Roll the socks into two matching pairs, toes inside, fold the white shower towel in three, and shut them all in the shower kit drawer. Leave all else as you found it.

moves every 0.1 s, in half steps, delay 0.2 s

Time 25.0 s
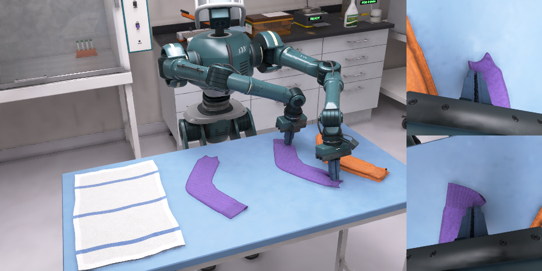C527 R574700619493598519594500534003e508620600 L601699549507598480406500466002e615632632

R497470499 L500468500
R498472501 L500470500
hold
hold
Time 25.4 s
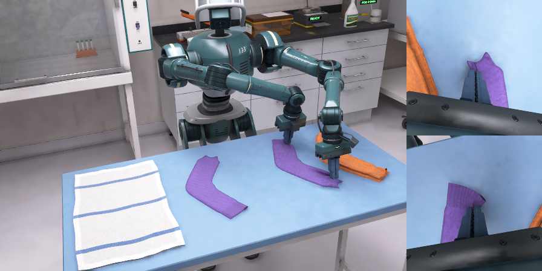C527 R574696619493598519594500533003e507617600 L601696549507598480406499466002e616630633

hold
hold
R497466497 L494466501
R493430494 L488430499
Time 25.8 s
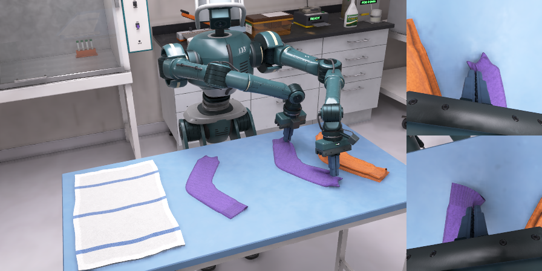C527 R574696619493598519594500533003e507617600 L601695549506598480406499466002e616630633

R489402494 L485400496
R480394496500498500500 L485394496
R461390487500490500500 L485392496500490500500
R434398475501478502500 L484398498500478500500
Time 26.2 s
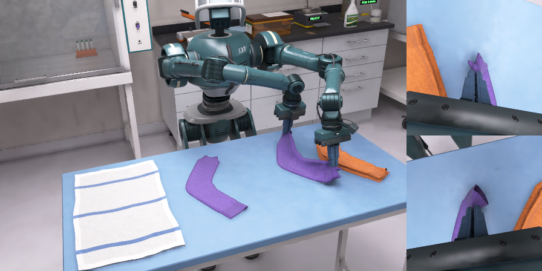C527 R572680618493598519594500534003e502607599 L598679549507598480406499466002e615622632

R392426455501460502500 L481426506502458499500
R358458435501442502500 L481458515502442499500
R345482421501434502500 L478482525500434500500
R349494415501432502500 L474494534500432500500
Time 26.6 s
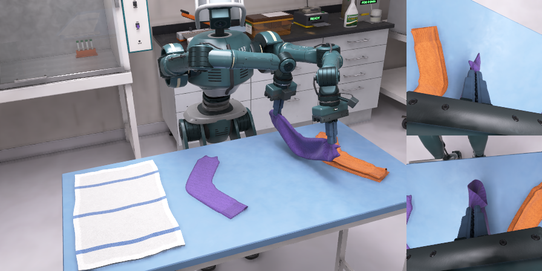C527 R554662611489598517585500553003e482598592 L595661550511598483416500446002e611613631

R359498408501432502500e377508485 L467498543500432500500
R367500400501430502500 L456498548500432500500
R377500393499430503500 L448498554500432500500
R387502391499432503500 L436500558501432502500e489486496
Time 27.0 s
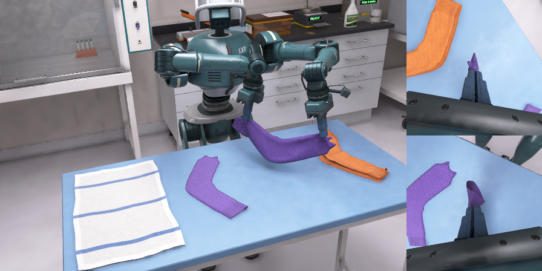C527 R524660592483598510549499587003e455599588 L588659557518598490451500413002e611611631

R397500389500432504500 L425500558501430502500
R407498386500432504500 L417500559502430504500
R420496387503432507500 L404506559505432506500
R430494389507432510500 L395510559506432508500
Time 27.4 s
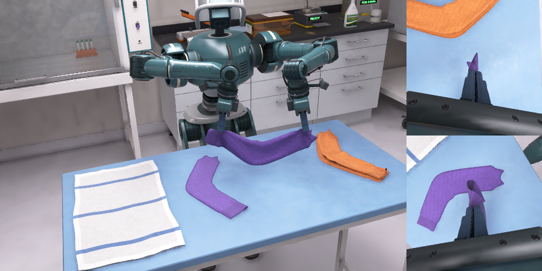C527 R499659566479598499495500600003e439603589 L572659571521598501505500400002e608609629

R441494395508434514500 L386512554508434512500
R450492400508434518500 L379512548510434517500
R462492405509434520500 L370514542512434521500
R472494409510434522500 L363514536512434521500
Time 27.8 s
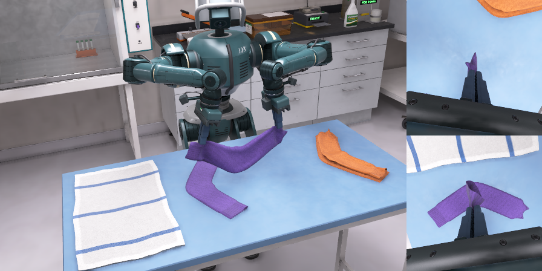C527 R487657546474596494454493589003e439605589 L551661581511599512546506411002e600611625

R480498417510436522500 L353508529512434521500
R486500425510436522500 L348504523512434521500
R490502434510436522500 L345502516510436522500
R494506443510434522500 L340500506510436522500
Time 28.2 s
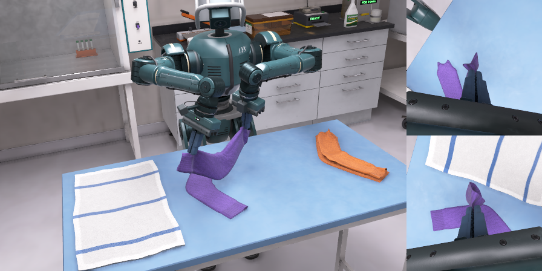C527 R481656526464592486418476552003e448606587 L517663589485597521582524448002e587615620

R498510452512434521500 L337494495510436522500
R501514462512436521500 L336490487510436522500
R501516473509440520500 L345488478509438520500
R501514482507448516500 L368488474508446518500
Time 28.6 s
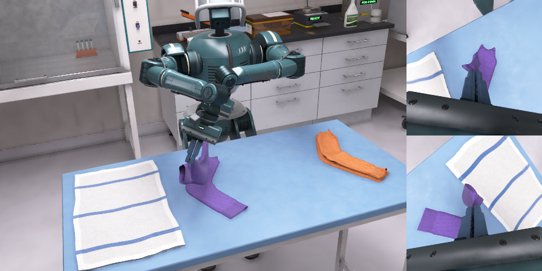C527 R481658516460589476408462513003e453607586 L487662589465592518592538486002e569618617

R499508492505470511500 L420492479503468512500
R499502498502490504500 L473498488500488504500
R502500499
hold
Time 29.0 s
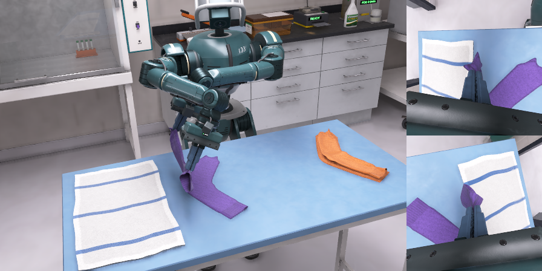C527 R480660513459586468413453484003e452608586 L464661586452587510587547515002e556618618

hold
hold
hold
hold
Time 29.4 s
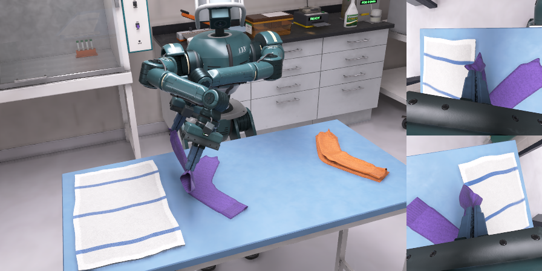C527 R481660513460586468413453484003e452608586 L465661585452587509587547516002e556618618

hold
hold
hold
hold
